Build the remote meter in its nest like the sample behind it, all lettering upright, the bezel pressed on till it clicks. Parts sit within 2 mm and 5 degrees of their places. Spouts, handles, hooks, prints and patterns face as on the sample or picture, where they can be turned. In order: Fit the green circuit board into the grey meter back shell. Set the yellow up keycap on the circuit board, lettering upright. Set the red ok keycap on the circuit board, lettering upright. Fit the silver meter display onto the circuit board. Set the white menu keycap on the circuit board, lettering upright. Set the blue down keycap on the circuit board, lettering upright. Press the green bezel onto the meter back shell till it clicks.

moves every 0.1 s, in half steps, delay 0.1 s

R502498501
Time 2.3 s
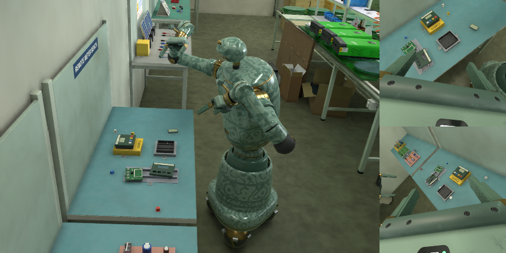C529 R480651720461552424419520555110e485677807 L528687627435567536567530567110e613700588

R502494501 L502494501
R504484501e511478512 L504482501e502486501
R506470502e521462519 L504470501499500502500e506472502
R507456503499500502500e523452519 L506458502e512456504
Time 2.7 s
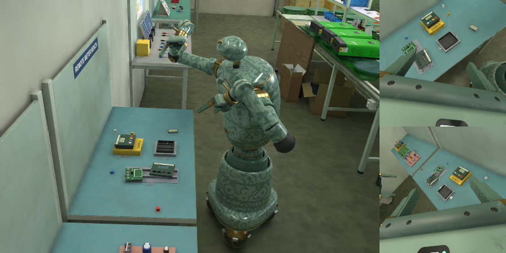C529 R480647720461552424419520555110e487672808 L528683627434566535567531567110e613696588

R504450501e523446516 L503450503e513444503
R502444501e522440510 L502442501e514432501
R502444501e519442508 L502444501e514432501
R502452501e519450508 L502452501e513442503
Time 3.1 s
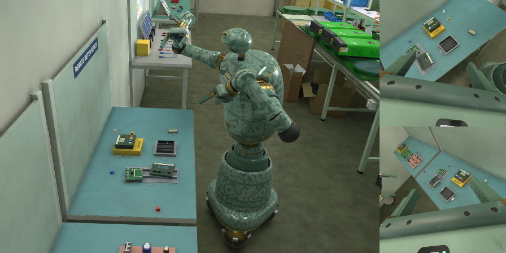C529 R481635721461552424419520555110e492659811 L529671627434567535567531567110e616682588

R500460500e517456508 L500458500e515448504
R500458500e516454505 L500456500e515446504
R500454500e516452505 L500454500e515442504
R500454500e516452505 L500454500e515442504
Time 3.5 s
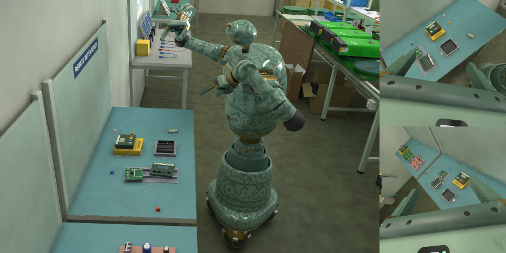C529 R481626720461552424419520555110e496649812 L529661627434567535567531567110e619669589

R500456500e516452505 L500456500e515440504
R500460500e515454507 L500458500e515442504
R498460499e513456506 L500460500e512442504
R497466500e513460506 L498464499e513448503
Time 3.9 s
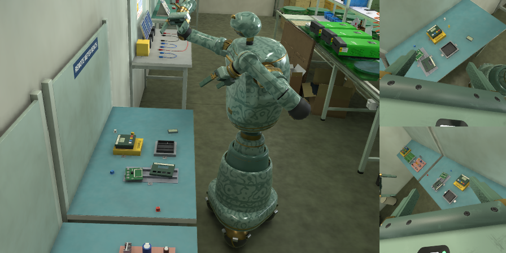C529 R480616720461552424419520555110e500639813 L529652627434567535567531567110e622656589

R497476500e512468507 L498474499e510460503
R497488500e506482505 L497488500501500498500e504482501
L499498502e500494500
Le500500500
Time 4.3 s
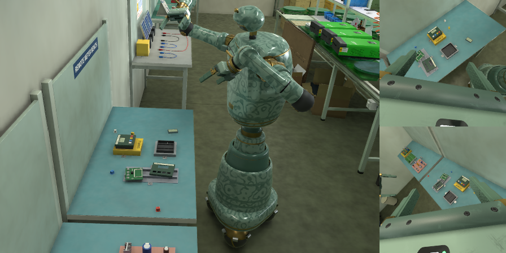C529 R480613720461552424419520555110e501634815 L528649627435567535567530567110e623650590

R500498500
hold
hold
hold
R502498501 B502501502
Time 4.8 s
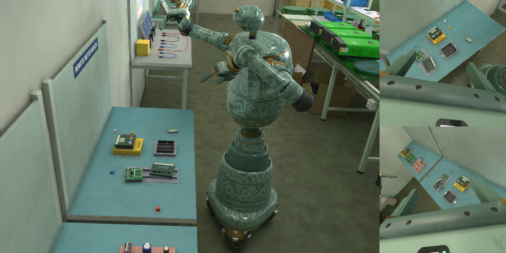C529 R480614720461552424419520555110e501634815 L528649627435567535567530567110e623650590

B505503505
B507504508
R500500497501500498500 B509505510
B511506511
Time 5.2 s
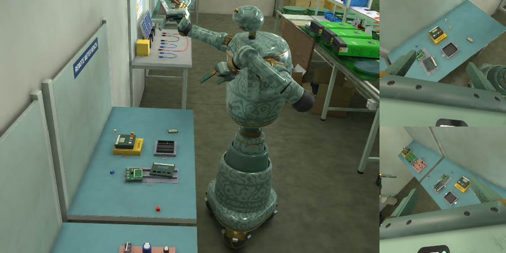C529 R478613716462552423418520554110e497634810 L528649624434567534566530569110e624650588

B513507513
B514507515
B516509518
R500498500 B518510520
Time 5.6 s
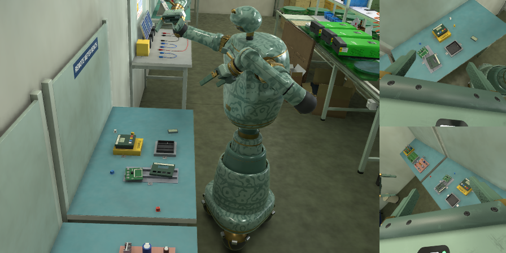C529 R474614706466552422416520550110e489634800 L528649616433567531563530571110e626650584

B520511521
B521512522
B523513524
B524513526
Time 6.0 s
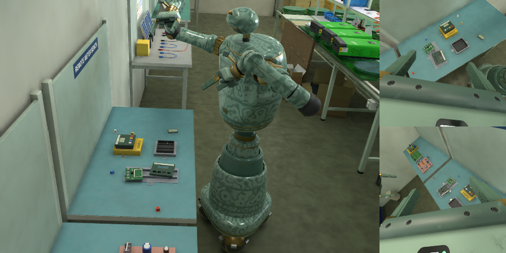C529 R469613690471552420413520545110e477634783 L529649603431567527558530575110e628650577

B525514528
B526515528
B528515529
B529516531
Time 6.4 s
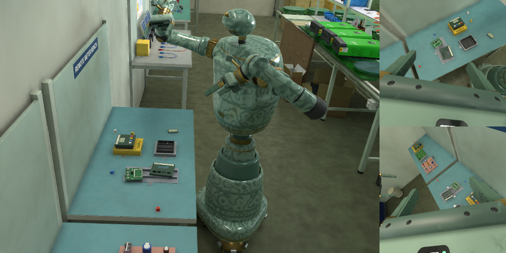C529 R464613669478552418409520537110e463634762 L531649588429567521552530580110e632650570

B529516531
B529517531
B530517532
B530517533
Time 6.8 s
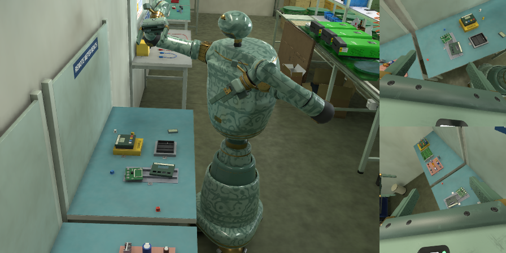C529 R461613644486552416406520528110e451634737 L535649570427567514544530585110e638650562

B530517533
B530517532
B530517532
B530517532
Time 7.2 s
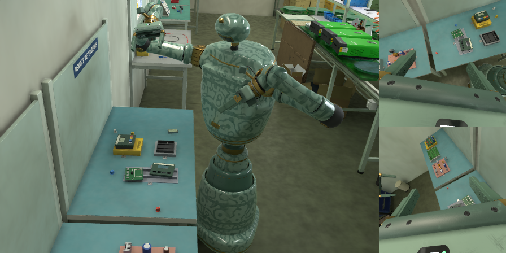C529 R460613618495552415404520518110e441634710 L541649552426567506535530589110e644650555

B529517532
B528516531
B528515530
B527515529
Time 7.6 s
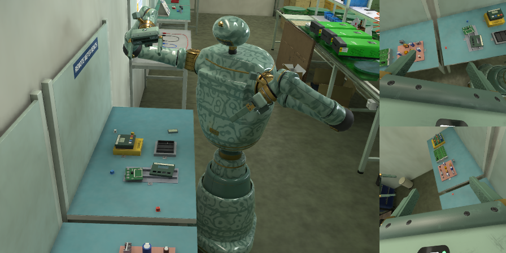C529 R461613593503552415402520509110e433634683 L549649536426567499526530592110e651650549

B526515528
B525514526
B524513525
B523513524
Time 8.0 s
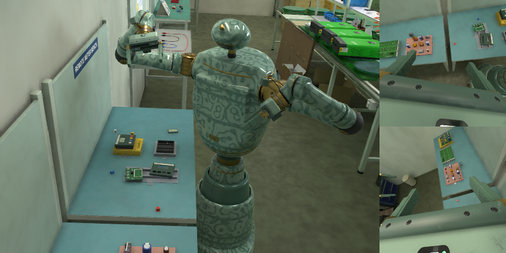C529 R464613572510552415402520501110e429634660 L557649522426567493518530594110e657650544

B521512523
B519510521
B518509519
L500498503 B516509517
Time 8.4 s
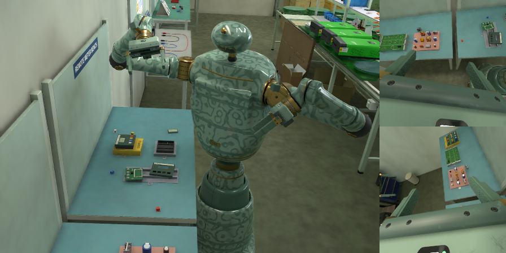C529 R468613555516552416402520494110e427634641 L564649511427567488512530595110e662650540

B514508515
B512507513
B510506511
B508504508
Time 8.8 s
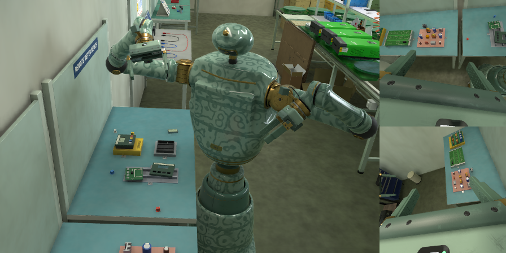C529 R472613544520552417403520490110e427634629 L569649504427567485508530595110e666650538

B506503506
B504502505
hold
hold
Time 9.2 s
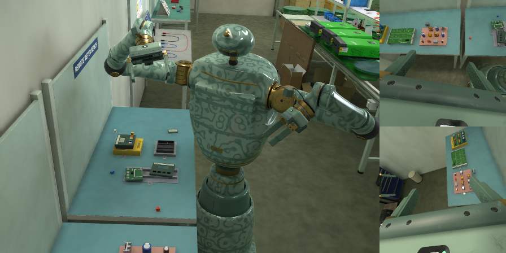C529 R473613540521552417403520488110e427634625 L571649502428567483506530595110e667650538

hold
hold
hold
hold
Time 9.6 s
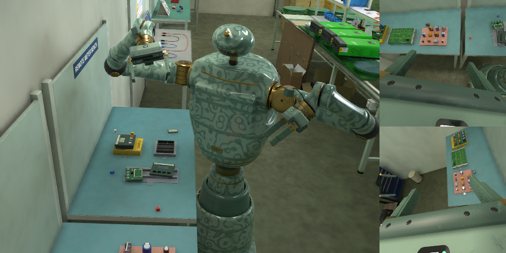C529 R473613540521552417403520488110e427634625 L571649502428567483506530595110e667650538

R502500501
R506504502501498496500
R514508501503494490500
R522514502504492483500
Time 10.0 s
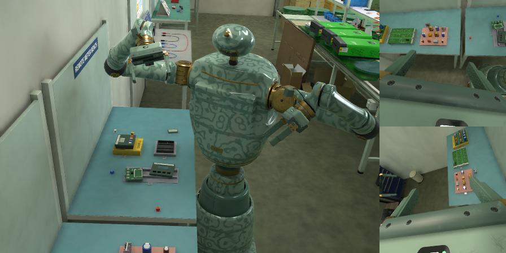C529 R475614540525552418404524486110e427635625 L571649502428567483506530595110e667650538

R529518505507490475500e496524502
R537520509508486468500e497528500
R542520511510484462500e498538496
R547520515514482454500e498546496
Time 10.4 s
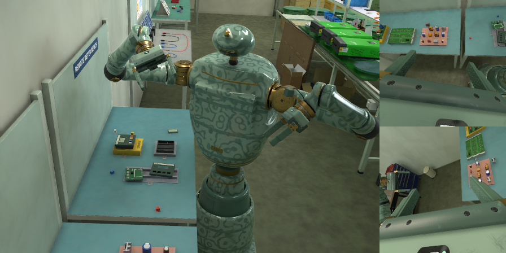C529 R482619542544549425414547479110e426642624 L571649502428567483506530595110e667650538

R551516520515482446500e499552502
R548508526519482438500e500558503
R543498529521480432500e503564505
R536490532524480425500e505570509
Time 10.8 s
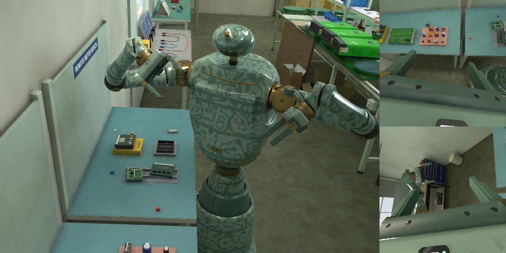C529 R493621547573531439448582479110e426655625 L571649502428567483506530595110e667650538

R524480534529482419500e509574515
R508472535536482411500e512578520
R488466531540482406500e514578527
R464464525543482401500e519580533
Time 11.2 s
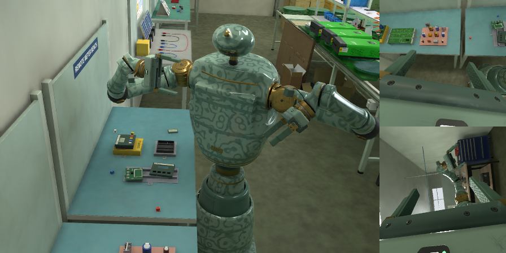C529 R495616554587489453513599501110e428671629 L571649502428567483506530595110e667650538

R439468515546482398500e524578540
R417480508550482396500e529576547
R398496500554482392500e533574552
R380518493556484389500e536570560
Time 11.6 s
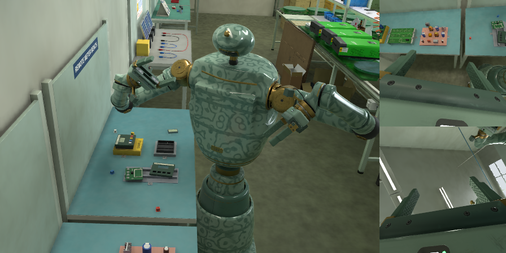C529 R477611556565444449575553538110e434687640 L571649502428567483506530595110e667650538

R369544487556484389500e540564565
R366572485557482387500
R372602487556484389500
R383628493553486389500
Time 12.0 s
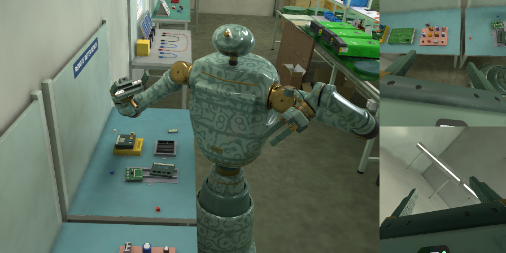C529 R449626553519435426576462552110e443699656 L571649502428567483506530595110e667650538

R396648501553486389500
R416660512551488392500
R435670527550492394500e550512578
R456670542545494395500e552506575
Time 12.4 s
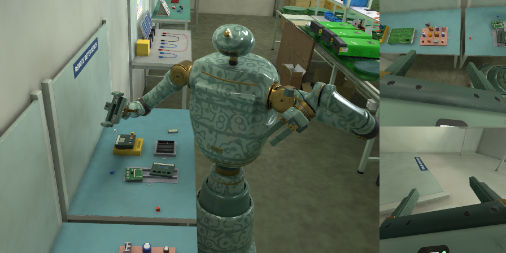C529 R429661556484469406512405529110e453703674 L571649502428567483506530595110e667650538

R477664554545496400500e549498573
R493656563541500404500e545490569
R508640570537502412500e541486564
R520622577535502418500e539480560
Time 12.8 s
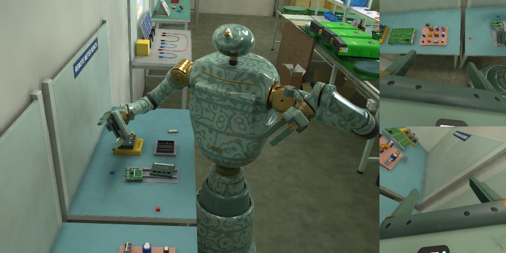C529 R427695569479513403444417500110e463700690 L571649502428567483506530595110e667650538

R530604578531504423500e536476554
R537586576531504430500e531474548
R540570571527504437500e526474541
R540554565523504446500e521472538
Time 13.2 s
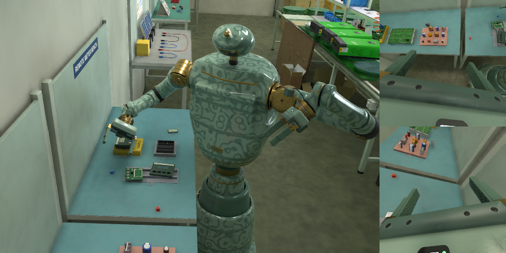C529 R435715585493543410409460488110e470695701 L571649502428567483506530595110e667650538

R538542558521504455500e518474532
R534530548517502463500e513476526
R528520538515502468500e509480520
R522514530512502476500e507484513
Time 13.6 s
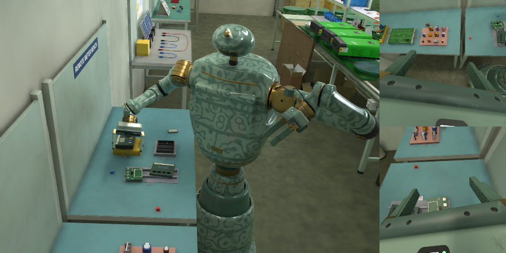C529 R442722596506555417401491488110e473689707 L571649502428567483506530595110e667650538

R515510523507502485500
R508504512503500493500
hold
R500500500501500498500
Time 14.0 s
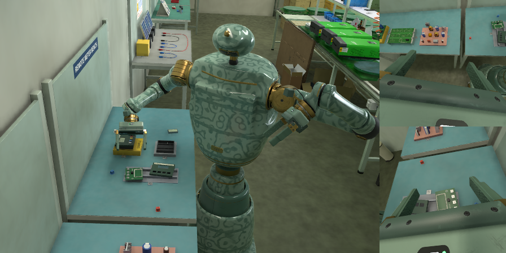C529 R445723600510557418401499488110e474688708 L571649502428567483506530595110e667650538

hold
hold
R499508502
R500520503
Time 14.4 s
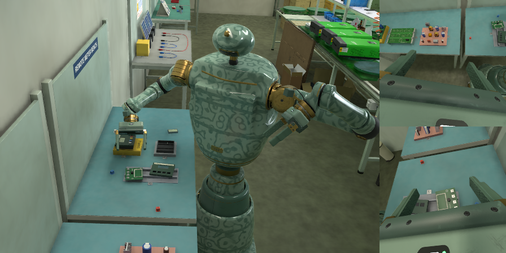C529 R445724600510557419401500488110e474688708 L571649502428567483506530595110e667650538

R501544506499500502500
R499566507499500502479
R498572509e525534484
R498564509500500500460e524532483
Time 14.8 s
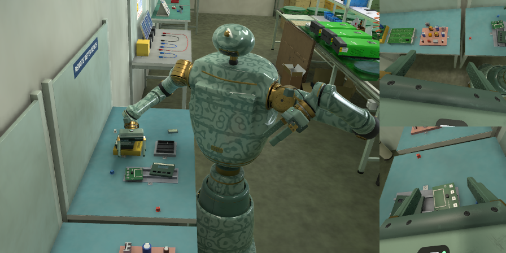C529 R444737601509557418401499488089e479693706 L571649502428567483506530595110e667650538

R499546504500500500461
R500528503502500501463
R502518501
R500516500
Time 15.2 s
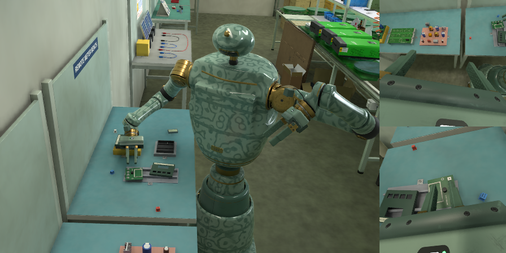C529 R444745602509557418401499488024e481697704 L571649502428567483506530595110e667650538

hold
R499502502
hold
hold
R501500496
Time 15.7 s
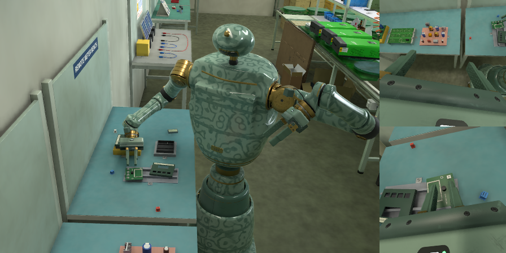C529 R444746602509557419401499488024e481697703 L571649502428567483506530595110e667650538

R503502490
R505508481498498499500
R505516478
R503526484500498500500
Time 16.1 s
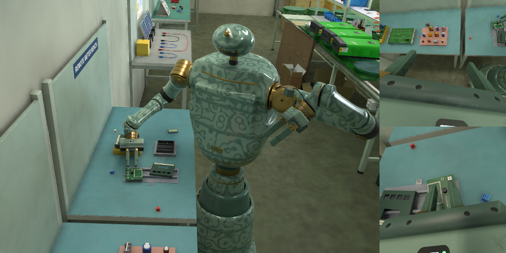C529 R445747599510557418401499487024e480700701 L571649502428567483506530595110e667650538

R502528494
R501520498
R500512500
hold
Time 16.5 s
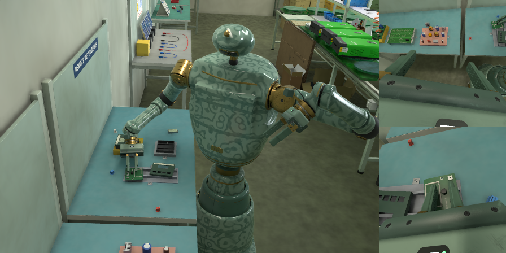C529 R445752597511557418401499487024e480702699 L571649502428567483506530595110e667650538

hold
R500500500500500500485
hold
hold
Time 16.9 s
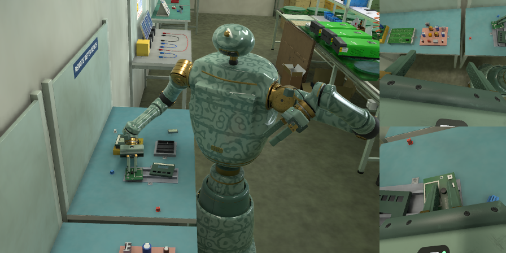C529 R445753597511557418401499487011e480702699 L571649502428567483506530595110e667650538

R502500501500500500497
hold
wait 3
R500490500
R500480500
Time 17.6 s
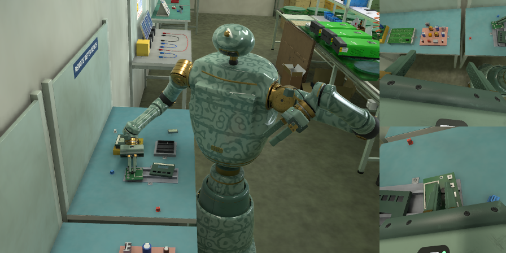C529 R445752597511557418401499487010e480702699 L571649502428567483506530595110e667650538

R500464503500498500500
R501456506500494500500e486482514
R507468511500486500500
R511486519500476500500
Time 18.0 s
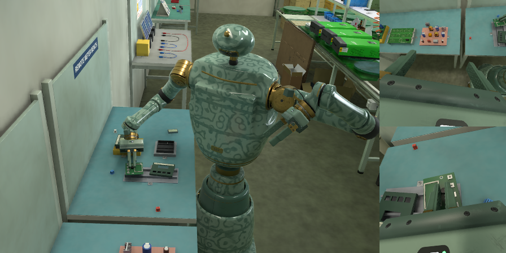C529 R446745598515557419402499481010e477698702 L571649502428567483506530595110e667650538

R512494523498468499500
R514498527498464499500
R516500528500462500500
R516500528500462500500
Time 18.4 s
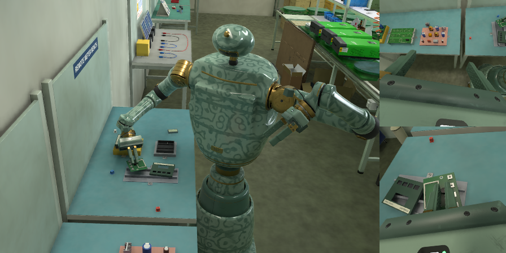C529 R449744604536557426410500456010e470693702 L571649502428567483506530595110e667650538

R516498528500462500500
R516498528500462500500
R516500528500462500500e467488487
R516500528500462500500e468490485
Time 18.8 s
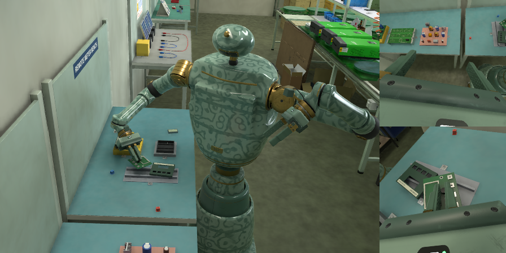C529 R453744610555557439426499432010e462690700 L571649502428567483506530595110e667650538

R516500528500462500500
R516500528500462500500
R516500528501462498500
R517500529501464498500
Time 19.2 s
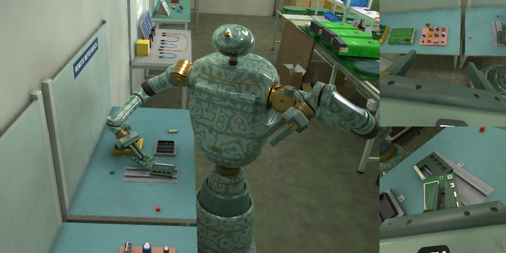C529 R456744616570557458449500414010e454686696 L571649502428567483506530595110e667650538

R516500528500464500500
R516500528500462500500
R515500530500462500500e478494480
R516500528500462500500e482498481
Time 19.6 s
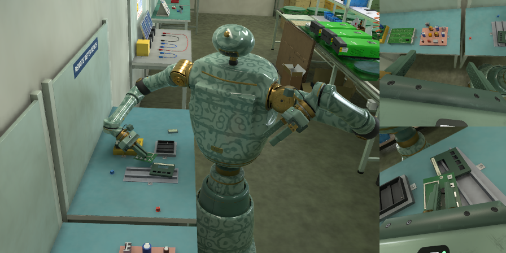C529 R460745623579557479475500403010e449684692 L571649502428567483506530595110e667650538

R516498528500462500500e481496479
R516498528500462500500
R516500528500464500500
R516500528500464500500
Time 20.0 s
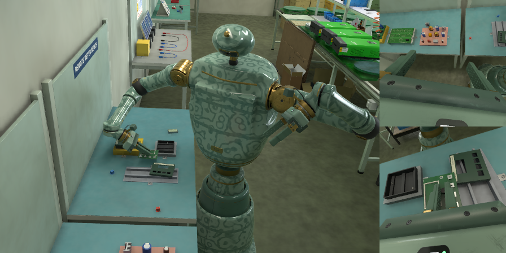C529 R463745629582557503503500400010e445683688 L571649502428567483506530595110e667650538

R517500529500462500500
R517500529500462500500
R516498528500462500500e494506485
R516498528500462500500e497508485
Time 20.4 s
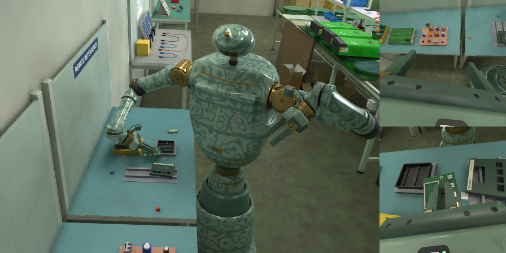C529 R467745636577558526532500405010e442683684 L571649502428567483506530595110e667650538

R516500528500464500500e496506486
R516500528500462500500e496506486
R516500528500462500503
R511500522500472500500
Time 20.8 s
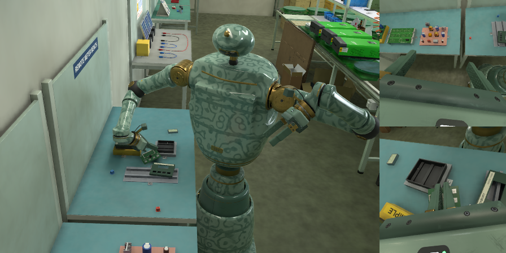C529 R470745642567558547558500418007e442684682 L571649502428567483506530595110e667650538

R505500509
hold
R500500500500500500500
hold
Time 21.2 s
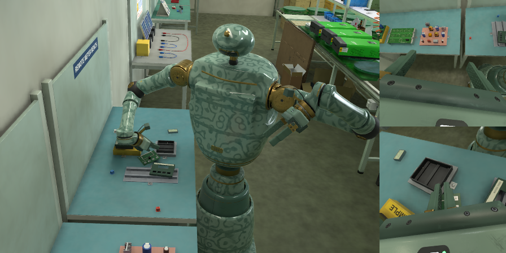C529 R471745643564558551562500422007e441685681 L571649502428567483506530595110e667650538

hold
R495498496500502500500
R488498490500506500500
R472500477501512498500
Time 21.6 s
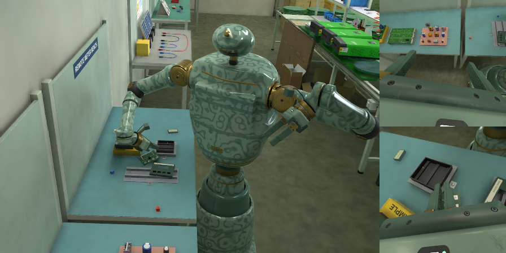C529 R470745642565557550560500420007e441684680 L571649502428567483506530595110e667650538

R455500464501516498508
R458502466501516498500
R473506479501510498510
R489510491
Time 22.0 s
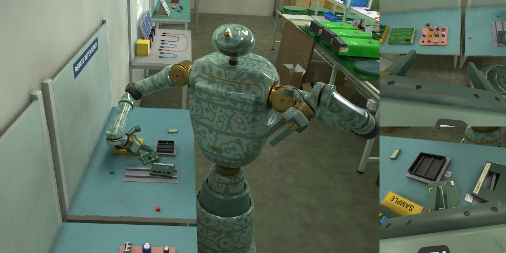C529 R461746635571556543552500414025e439685676 L571649502428567483506530595110e667650538

R497514497500502500500
R500512500
hold
hold
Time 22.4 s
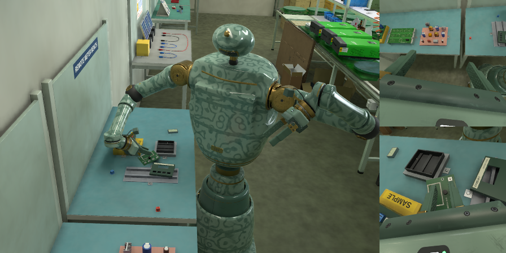C529 R461748635571556543551500414025e440687675 L571649502428567483506530595110e667650538

R500500500
R502504501
R503512503
R505522504
R506530505502498501500
